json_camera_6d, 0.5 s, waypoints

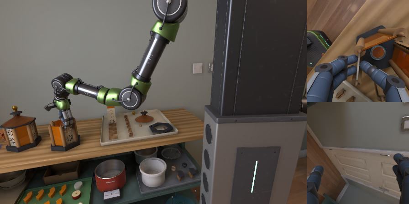R 558 -92 1087, 10 27 96, 3 -96 27, 126, tips 0 -75 146, 12 74 147, -12 74 147. L -455 121 881, 10 97 24, -78 -7 62, 3, tips 0 12 145, 12 -9 147, -12 -8 147. Base. Camera 487, -3 -96 -29
{"right": {"position": [0.558, -0.092, 1.087], "rotation": [-0.994, 0.001, 0.107, 0.028, -0.963, 0.268], "gripper": 0.126, "thumb": [0.000, -0.075, 0.146], "index": [0.012, 0.074, 0.147], "middle": [-0.012, 0.074, 0.147]}, "left": {"position": [-0.455, 0.121, 0.881], "rotation": [-0.617, 0.247, -0.747, -0.781, -0.070, 0.621], "gripper": 0.003, "thumb": [0.000, 0.012, 0.145], "index": [0.012, -0.009, 0.147], "middle": [-0.012, -0.008, 0.147]}, "base": [0.000, 0.000, 0.000]}

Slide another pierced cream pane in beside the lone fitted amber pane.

{"right": {"position": [0.558, -0.092, 1.087], "rotation": [-0.994, 0.000, 0.107, 0.029, -0.963, 0.268], "gripper": 0.126, "thumb": [0.000, -0.075, 0.146], "index": [0.012, 0.074, 0.147], "middle": [-0.012, 0.074, 0.147]}, "left": {"position": [-0.454, 0.120, 0.880], "rotation": [-0.617, 0.246, -0.748, -0.781, -0.071, 0.621], "gripper": 0.017, "thumb": [0.000, 0.018, 0.145], "index": [0.012, -0.017, 0.147], "middle": [-0.012, -0.016, 0.147]}, "base": [0.000, 0.000, 0.000]}
